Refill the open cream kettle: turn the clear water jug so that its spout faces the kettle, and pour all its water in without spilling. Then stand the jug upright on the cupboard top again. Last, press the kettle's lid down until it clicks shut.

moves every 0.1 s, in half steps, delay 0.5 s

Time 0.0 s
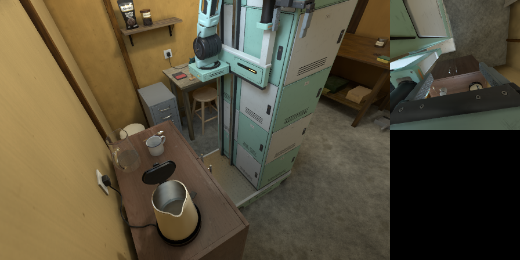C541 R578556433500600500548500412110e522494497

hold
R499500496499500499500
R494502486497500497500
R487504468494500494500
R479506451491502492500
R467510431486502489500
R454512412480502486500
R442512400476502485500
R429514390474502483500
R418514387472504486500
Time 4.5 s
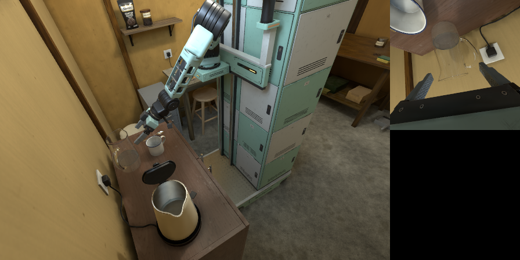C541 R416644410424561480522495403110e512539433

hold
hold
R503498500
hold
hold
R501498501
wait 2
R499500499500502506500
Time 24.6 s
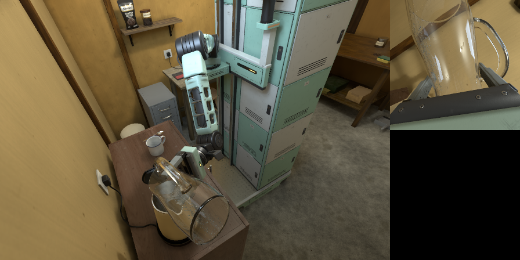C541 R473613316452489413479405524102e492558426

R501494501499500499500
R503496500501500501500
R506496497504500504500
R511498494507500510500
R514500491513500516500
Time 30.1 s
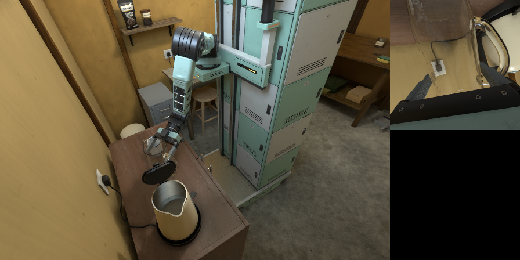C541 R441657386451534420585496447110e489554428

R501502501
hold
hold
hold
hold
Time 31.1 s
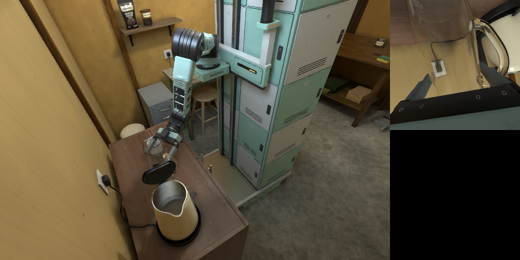C541 R441657386451534420585496447110e489555428

R527488541
R531478551501498499500
R533466552504498499500
R526444545510496496500
R517428528518494493482
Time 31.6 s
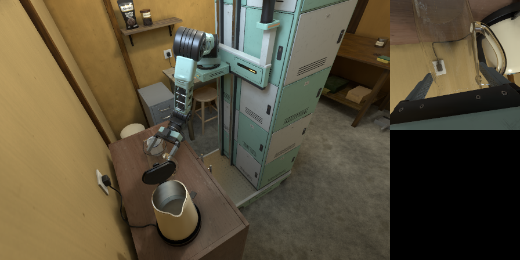C541 R442657388450534420585500447110e490554427

R507416504524490490500e516368578
R503416477528488489460
R498428448530486487460
R495444425530486487460
R497456410528484489460
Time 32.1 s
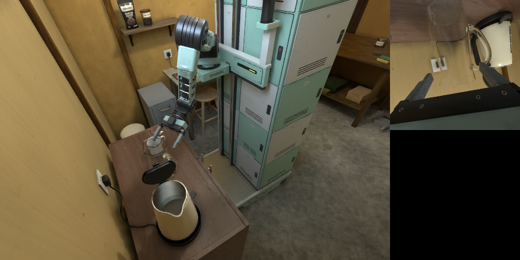C541 R449649399453539421586501449110e493546430

R501464402528484489460
R505470401528484489460
R507470402530484487460
R505468407528484489470
R500468415525486489500
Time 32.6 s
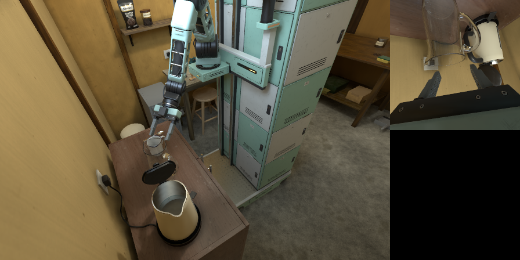C541 R449632389466561428591503459070e495519450

R500474435520488491500e414538505
R500480458513492493500
R507490479
hold
hold
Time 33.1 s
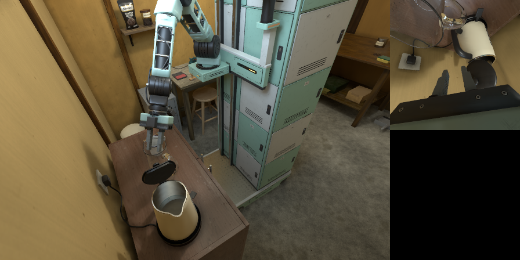C541 R449624364482579442596502473030e481517456

hold
hold
hold
hold
hold
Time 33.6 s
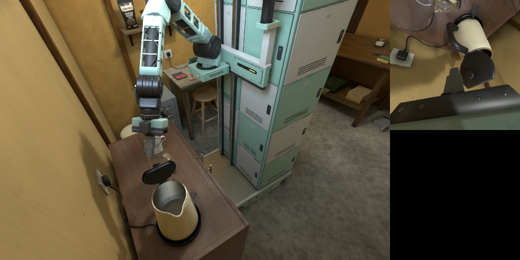C541 R449621356488584447597500477000e469523456

hold
R503498500
hold
hold
hold
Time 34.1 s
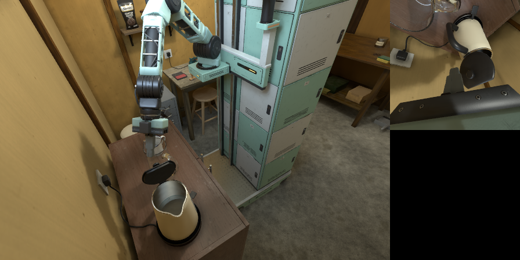C541 R449621356488584447597500477000e469523456

R508500494
R514502486
R523502472
R527500462
R531500452
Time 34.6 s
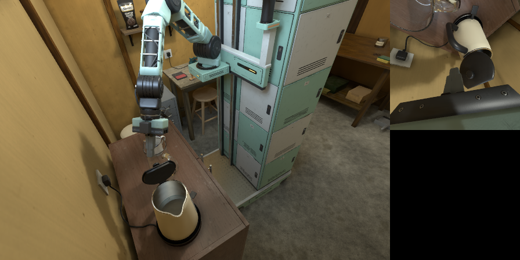C541 R449621356488584447597500477000e469523456

R532498448
R532498442
R531502440
R528510441
R528516443500500500500
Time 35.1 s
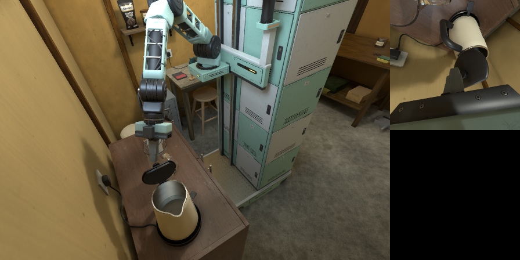C541 R453622350488584447597500477000e472525452

R525524449
R527530453
R524532465
R518528476
R514522486
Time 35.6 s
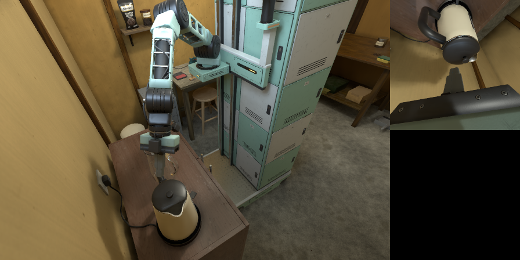C541 R460623335488584448597500477000e476534443

R507518493
R504512499
R501506501
hold
hold
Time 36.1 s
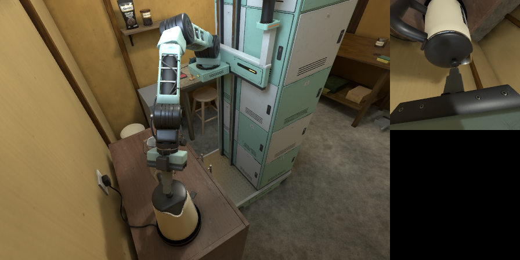C541 R466631326488584448597500477000e480545434

R503498503
R503486506501500501540
R504464510500500500540
R504440516500500500540
R507424527500500500540
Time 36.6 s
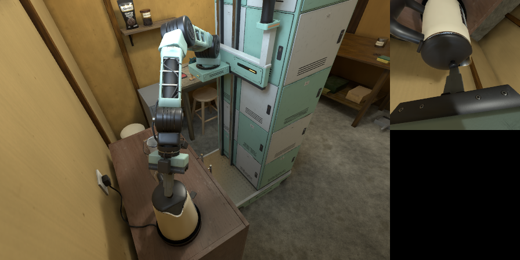C541 R466632325488584447597500477000e481547433

R511414537500500500540
R511414542500500500540
R510422544501500499540
R509442534501500499540
R507460524
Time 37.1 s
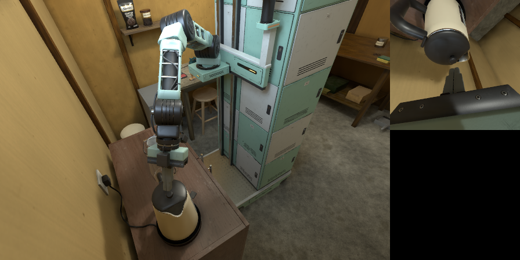C541 R467625327487584447597500477016e481543435

R504482513
hold
hold
hold
hold
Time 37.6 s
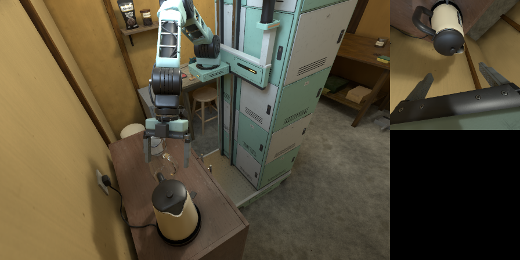C541 R469607336488584448597500477110e482527446

hold
hold
hold
hold
hold
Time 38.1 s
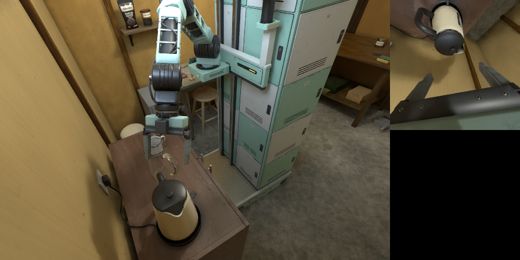C541 R469606337488584448597500477110e482525447

hold
hold
hold
hold
hold
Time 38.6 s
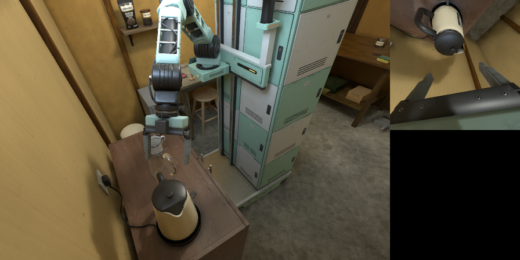C541 R469606337488584448597500477110e482525447

hold
hold
hold
hold
hold
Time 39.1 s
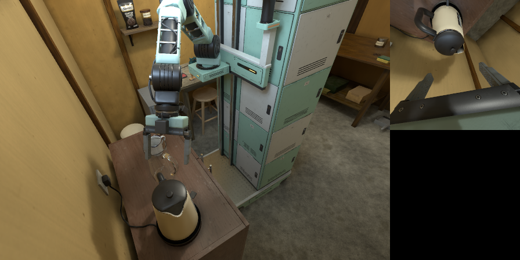C541 R469606337488584448597500477110e482525447

done
